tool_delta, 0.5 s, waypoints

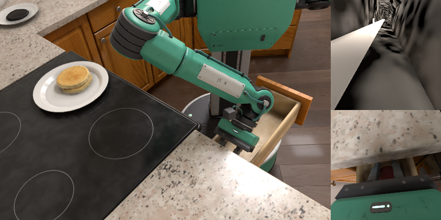R 82 720 450, -52 64 -56, -74 -1 68, 32. L 448 434 396, 0 100 0, -100 0 4, 110. Camera 788, -7 73 68, 99 10 0

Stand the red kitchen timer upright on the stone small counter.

R477497473500500500500 L500500500
